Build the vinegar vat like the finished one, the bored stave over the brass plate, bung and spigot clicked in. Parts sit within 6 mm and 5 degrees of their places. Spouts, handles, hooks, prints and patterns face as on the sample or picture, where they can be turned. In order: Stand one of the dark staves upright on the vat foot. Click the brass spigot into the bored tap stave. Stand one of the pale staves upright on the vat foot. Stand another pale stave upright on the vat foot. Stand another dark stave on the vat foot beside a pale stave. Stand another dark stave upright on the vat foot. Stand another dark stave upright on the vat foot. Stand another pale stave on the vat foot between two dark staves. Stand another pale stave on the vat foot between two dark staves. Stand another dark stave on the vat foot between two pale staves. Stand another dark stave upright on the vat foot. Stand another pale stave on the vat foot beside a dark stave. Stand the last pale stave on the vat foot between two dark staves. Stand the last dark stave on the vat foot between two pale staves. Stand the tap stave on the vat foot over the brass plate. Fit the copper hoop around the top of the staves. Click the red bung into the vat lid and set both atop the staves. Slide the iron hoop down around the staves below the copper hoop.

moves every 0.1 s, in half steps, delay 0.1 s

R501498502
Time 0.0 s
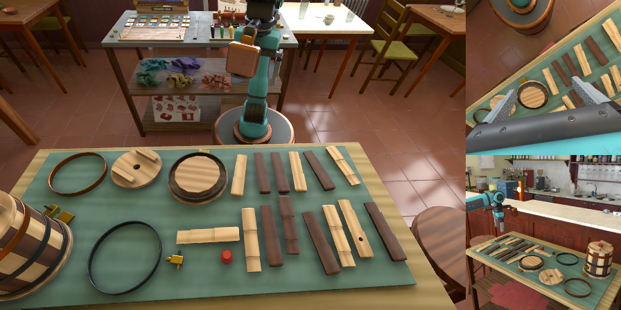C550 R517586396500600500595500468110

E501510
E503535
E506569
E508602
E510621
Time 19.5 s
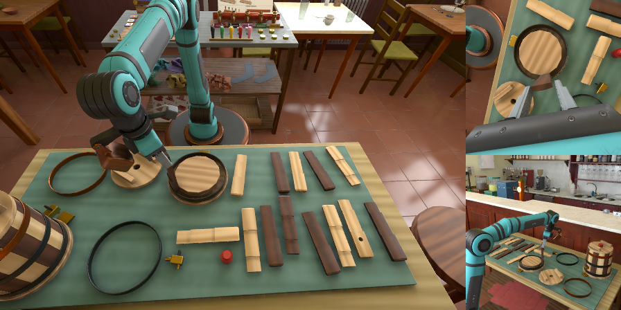C550 R456618345520597514556501417046

R473474486
R462468477499502502514
R462470467497506508500
R467478456496510517500
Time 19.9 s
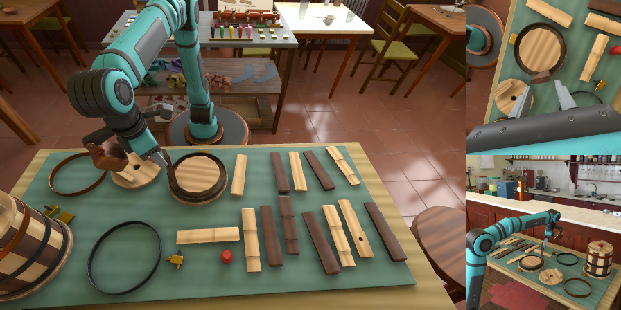C550 R453616343520597514556501417052

R479490445494516527500
R489502436492520535500
R499512429491524541500
R506520425488526544500
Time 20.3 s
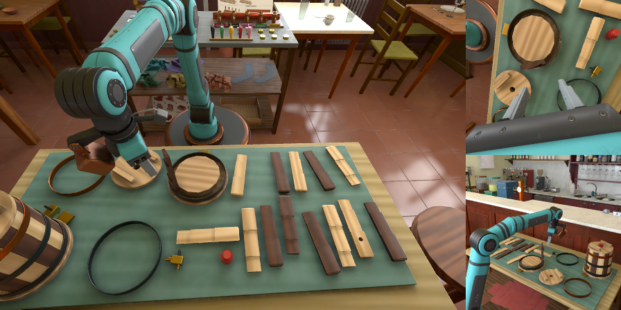C550 R449613336510599511550504414060

R514530419489526546500
R521534417488526548500
R526542415488526547500
R531544415487526549500
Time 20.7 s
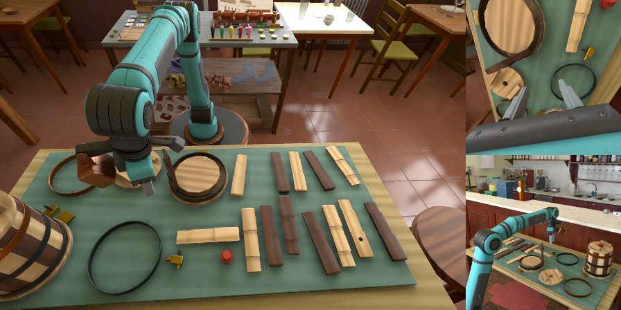C550 R450617325491599506538509408060

R533548416487526549500
R537550419488526548500
R537552421488526547500
R538554426488526547500
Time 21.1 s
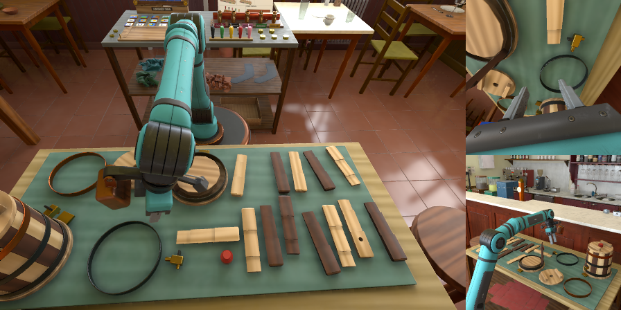C550 R455625311464593503520511403060

R536554431488526547500
R536554436488526547500
R533552442488526547500
R528552449488524546500
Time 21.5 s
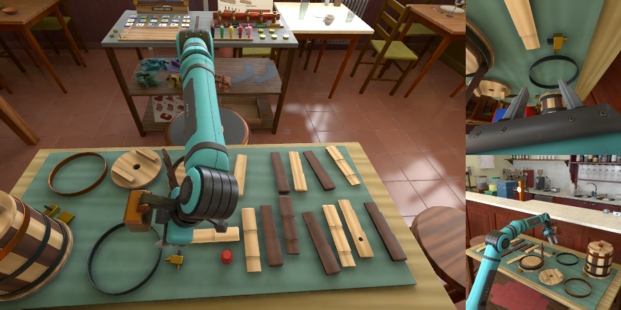C550 R461633300443582505504509400060

R524552460488522540500
R519550469489518534500
R513550481493512522500
R507546491
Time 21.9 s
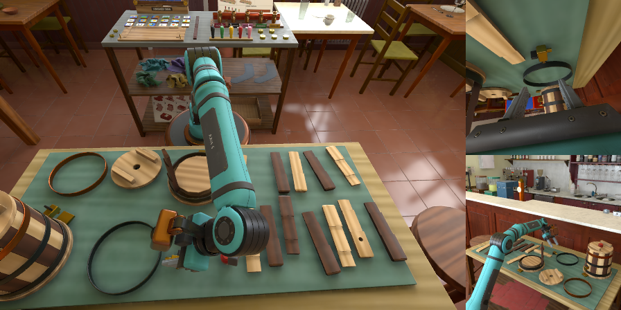C550 R465641292428568508491502400060

R502538498
R498526502
R498514502
hold
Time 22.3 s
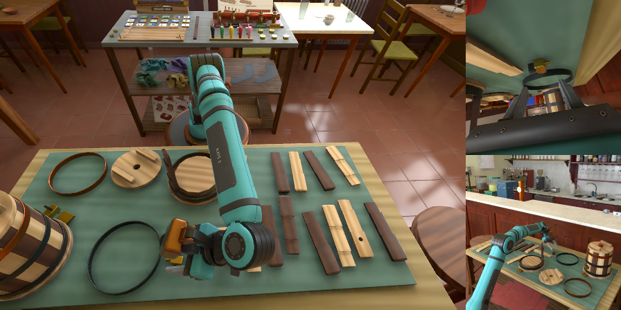C550 R466648291424564509488500401060

hold
hold
R498498502
hold
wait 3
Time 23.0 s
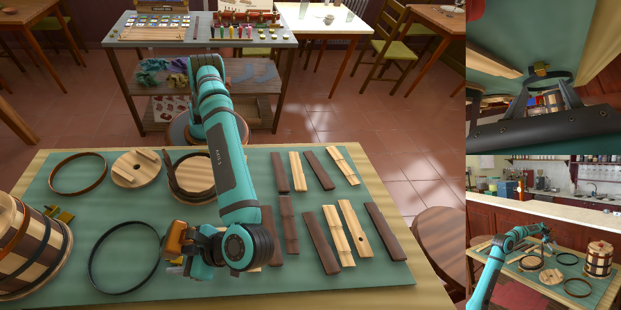C550 R466649291424564509488500401060

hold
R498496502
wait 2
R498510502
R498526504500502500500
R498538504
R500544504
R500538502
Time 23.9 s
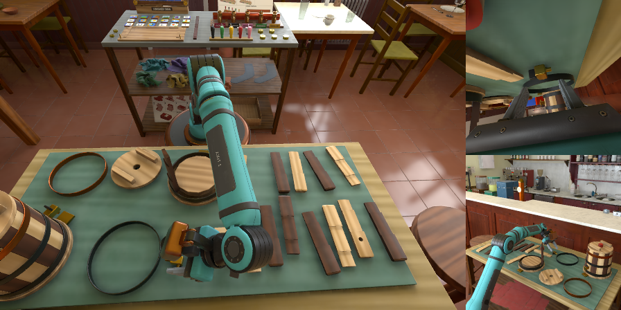C550 R466652291424564510488501401060

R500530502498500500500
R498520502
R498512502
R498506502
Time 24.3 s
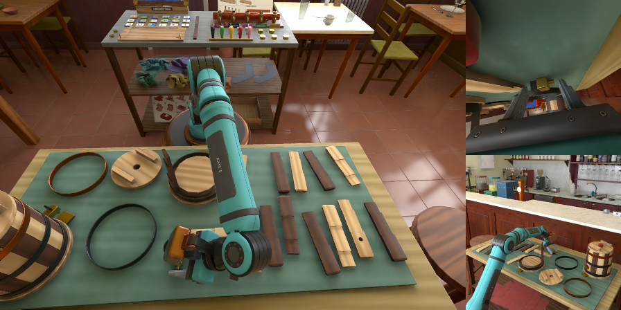C550 R466658291424564510487500401060

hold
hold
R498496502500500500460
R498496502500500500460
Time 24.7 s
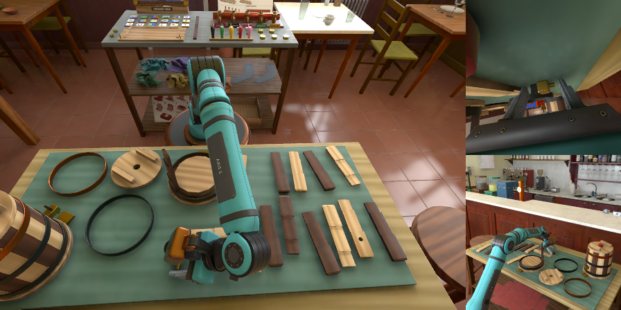C550 R466659291424564510487500401060

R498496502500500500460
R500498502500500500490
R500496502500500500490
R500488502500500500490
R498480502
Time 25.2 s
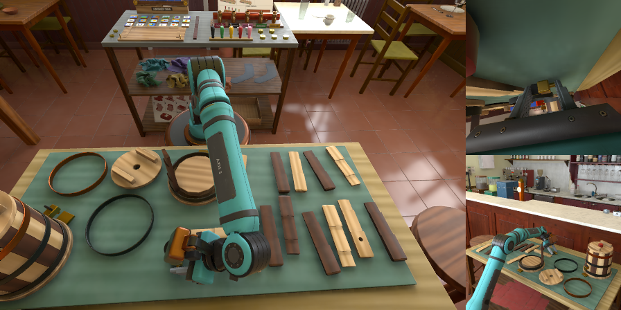C550 R466659291424564510487500401045

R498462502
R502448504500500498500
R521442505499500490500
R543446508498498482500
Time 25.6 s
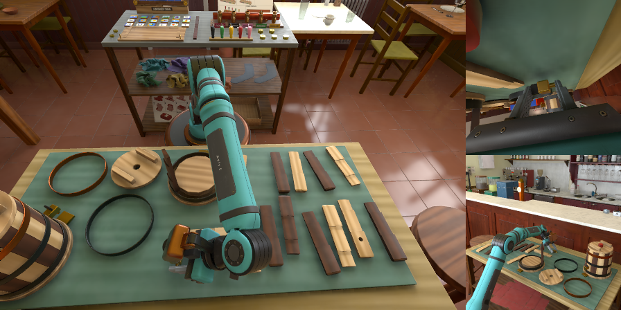C550 R466654291424564510487500401045

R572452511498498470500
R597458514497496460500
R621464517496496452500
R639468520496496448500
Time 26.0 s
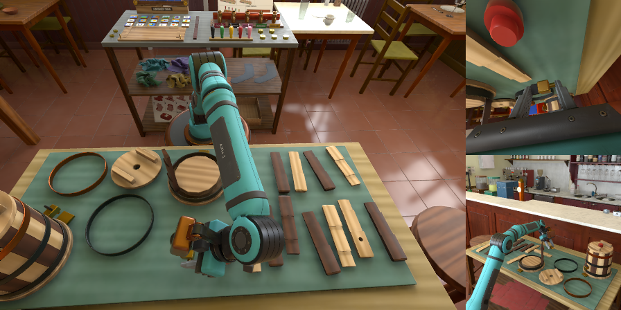C550 R475648292432573509488501401045

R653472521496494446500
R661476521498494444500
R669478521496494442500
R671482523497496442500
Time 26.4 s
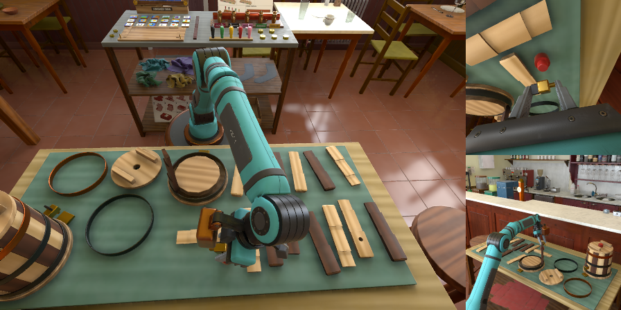C550 R499644295457590505492502400045

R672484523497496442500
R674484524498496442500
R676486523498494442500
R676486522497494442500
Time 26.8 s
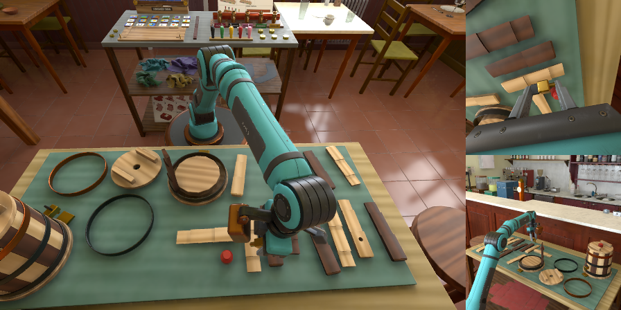C550 R525642298484599503495503400045

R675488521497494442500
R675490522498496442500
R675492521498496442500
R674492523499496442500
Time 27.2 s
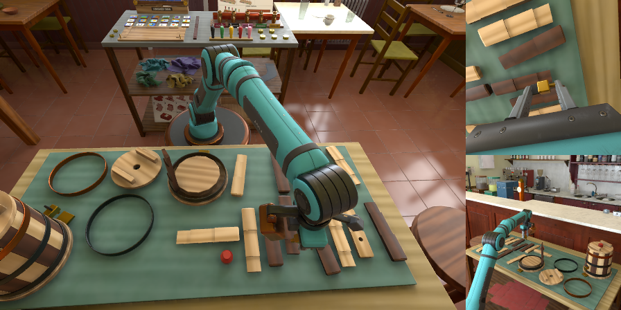C550 R551641301513599502498502400045

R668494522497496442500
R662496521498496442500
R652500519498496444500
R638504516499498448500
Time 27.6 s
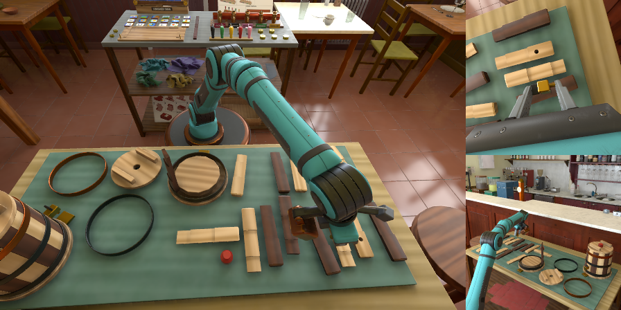C550 R576640304540591502502501400045

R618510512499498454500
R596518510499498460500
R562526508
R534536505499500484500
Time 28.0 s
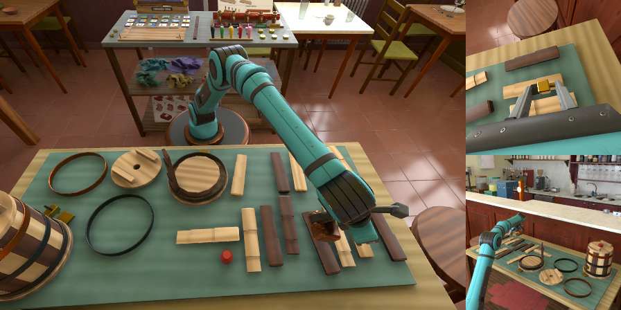C550 R594642305560580502503500400045

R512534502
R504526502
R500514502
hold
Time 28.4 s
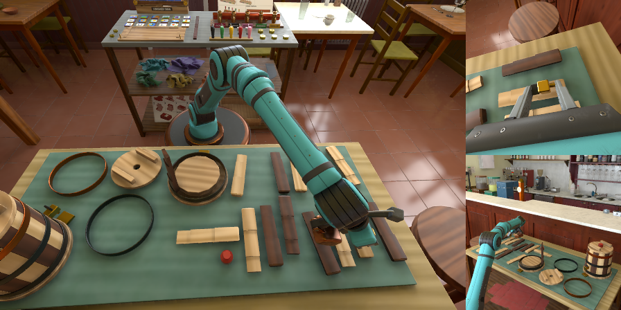C550 R597647306564577502503500400045

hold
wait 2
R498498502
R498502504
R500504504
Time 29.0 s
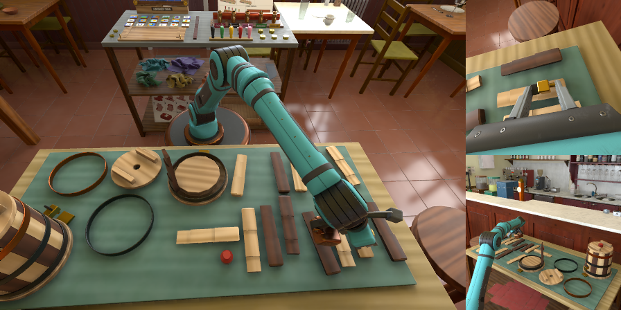C550 R597648306564577502503500400045

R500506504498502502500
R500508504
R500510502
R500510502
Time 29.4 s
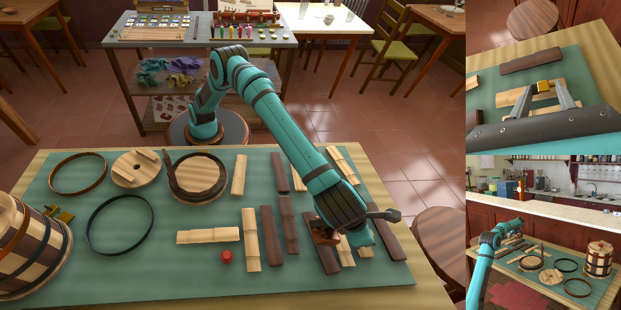C550 R597650306563577501502499400045

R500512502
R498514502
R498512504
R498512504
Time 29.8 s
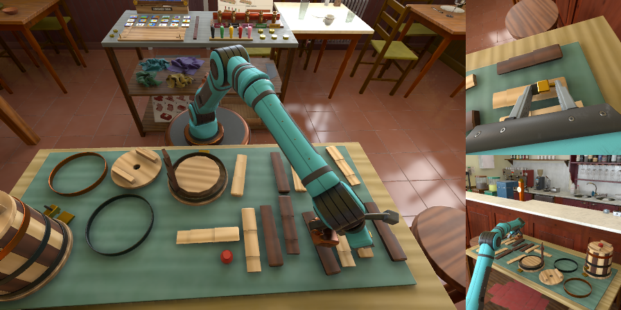C550 R597652306563577501502499400045

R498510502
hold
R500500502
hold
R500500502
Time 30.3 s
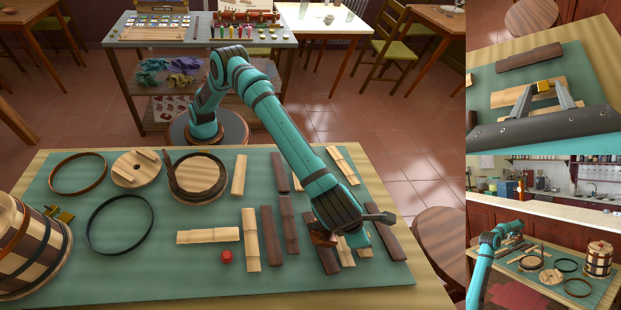C550 R597654306564577501502499400045

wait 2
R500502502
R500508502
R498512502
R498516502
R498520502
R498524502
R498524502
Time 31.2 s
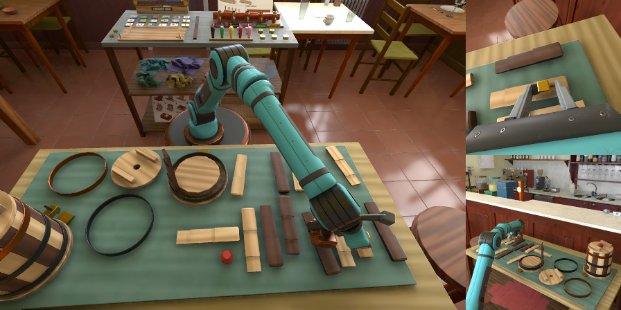C550 R597654306564576500502499400045

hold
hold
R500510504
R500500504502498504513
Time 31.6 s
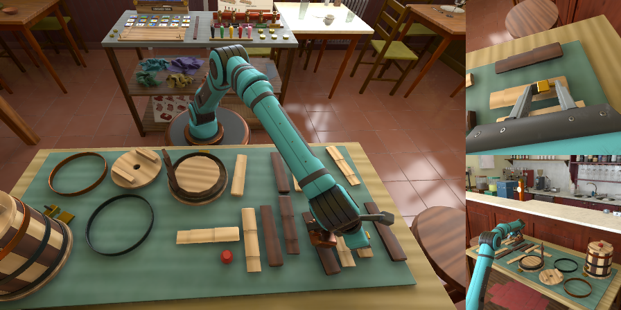C550 R597654306565576500502499400045

R500496504
hold
hold
R498488502
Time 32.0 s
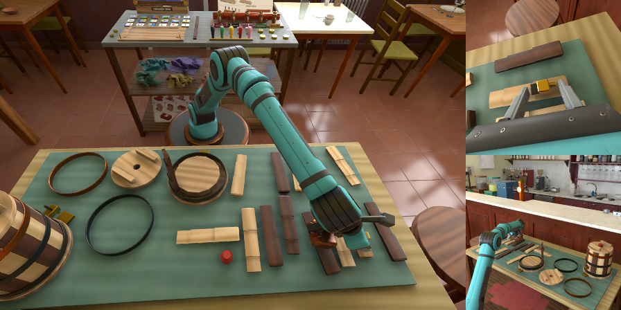C550 R597654306564577502503500400058

R498484502
R498474502
R498456502
R498442504
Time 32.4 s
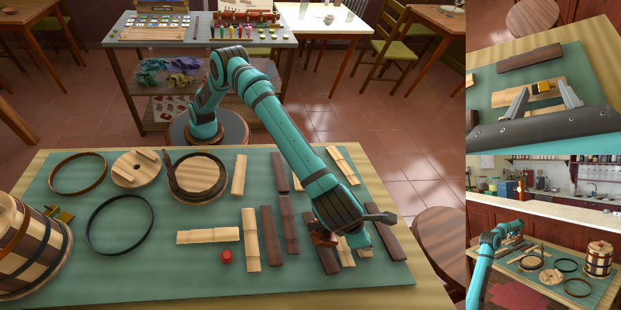C550 R597653306564577502503500400058

R500438508498492502500
R500440514496484502500
R503448522494472504500
R504454530494464504487
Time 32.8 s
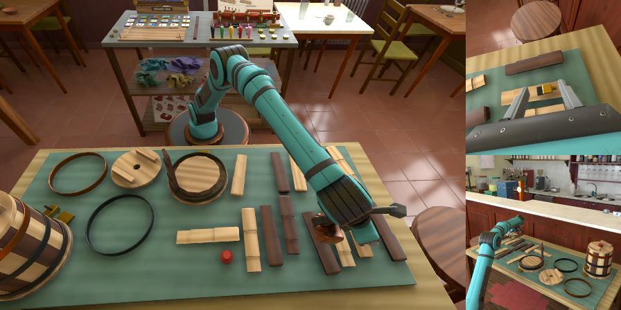C550 R597644307563578503507499400058

R506462539491456505500
R508466546491452507500
R510472551491448506500
R512478557490446508500
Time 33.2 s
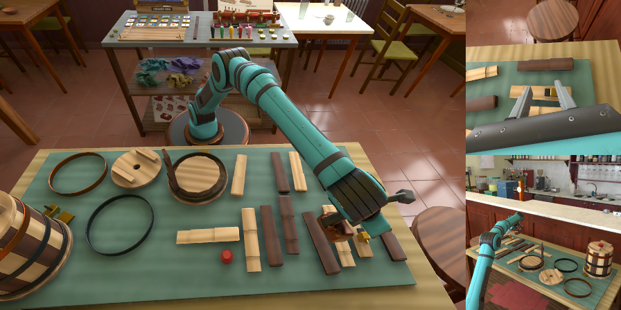C550 R598639312559580513529495404045

R515482560491446508500
R517486563491446507500
R517488567492446507500
R521492571491446507500
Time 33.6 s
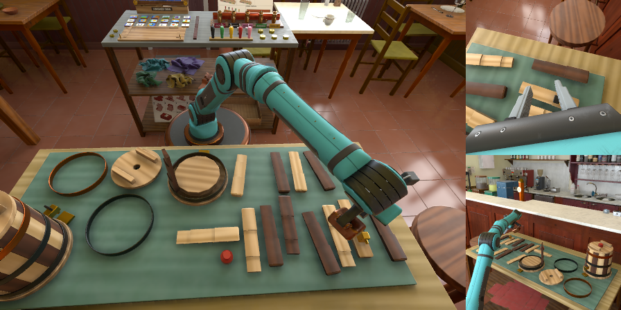C550 R601636321550583525554492416045

R520494573490446508500
R523494573491446508500
R524496574490446507500
R524498573491446508500
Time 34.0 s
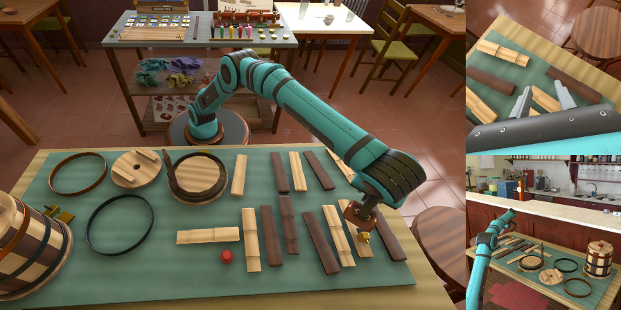C550 R604636331539586533576491435045

R523502574491444507500
R523502572491444508500
R521504569491444508500
R518506565493446508500
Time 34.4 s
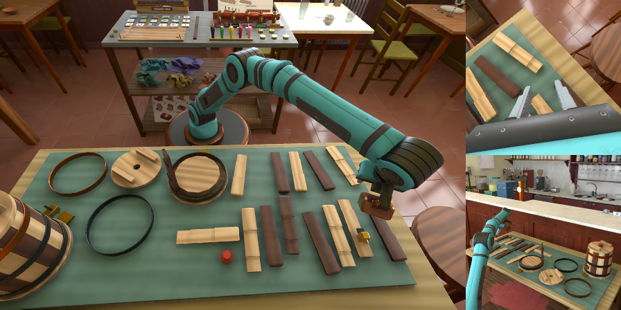C550 R608637342525589538591492460045

R516508561492446507500
R514510557492446507500
R510512551491446506500
R510514545491448508500
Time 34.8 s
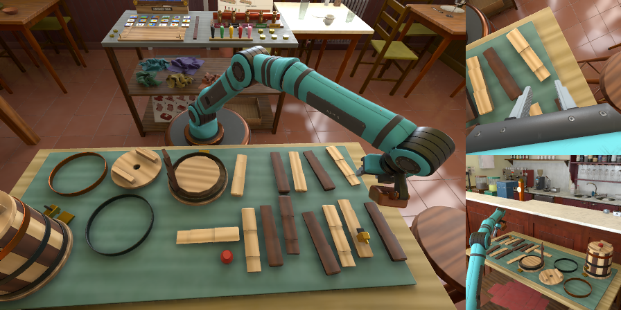C550 R610638350511592539599494487045

R506518538491450507500
R505522534492452508500
R503526526494458506500
R502530520495466506500
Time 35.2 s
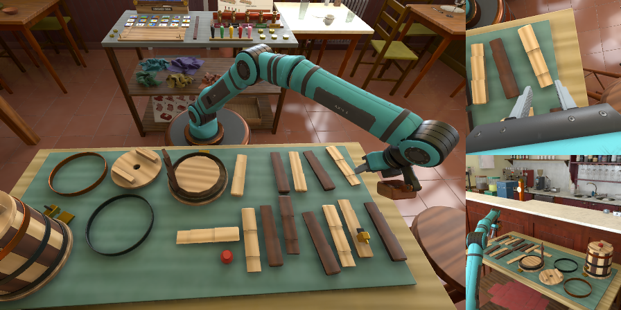C550 R612642356497593536599498513045

R500536514495476503500
R498538508
R499534506
R499526504
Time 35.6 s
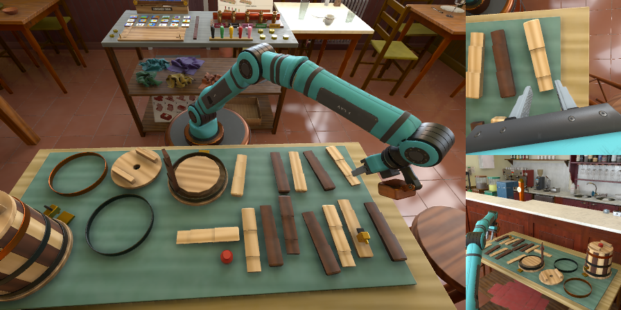C550 R612647358491594533597500526045

R499514502500500500500
hold
R499500502
hold
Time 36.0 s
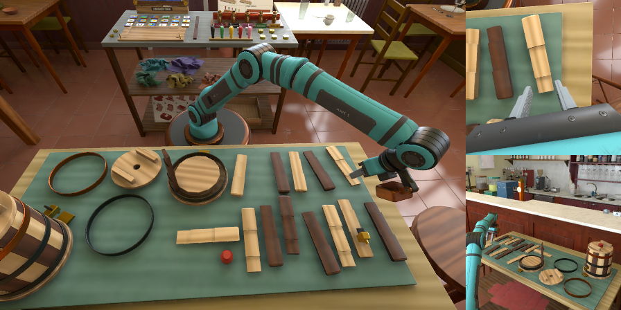C550 R612650358491594533596500526045

hold
R499512502
R499526502
R499538502
R499542504
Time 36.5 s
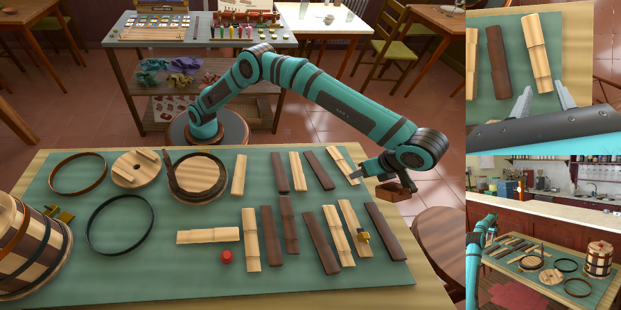C550 R612652358491594533596500526045

R499538504
R499532504
R499522502
R499514502
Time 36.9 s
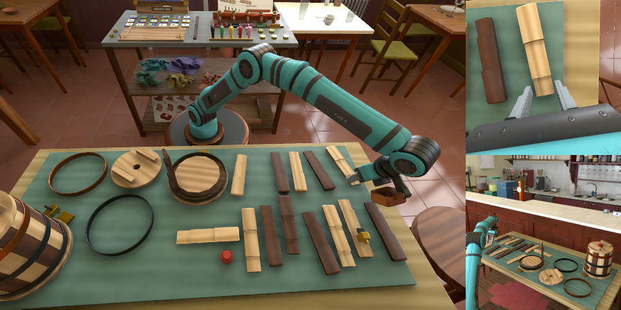C550 R612657358491594533596500526045

R499506502
hold
hold
R499496502500500500460
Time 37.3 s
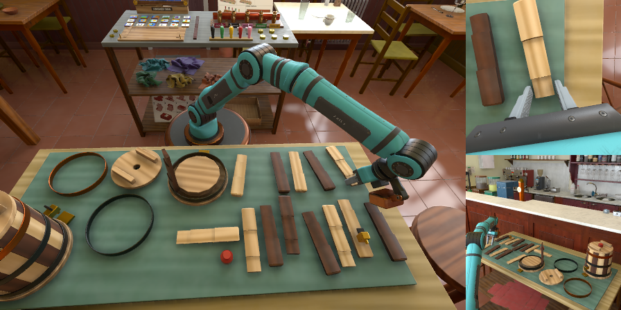C550 R612660358491594533596500526045

R499496502500500500460
R499496502500500500463
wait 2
R497488503
R497480503
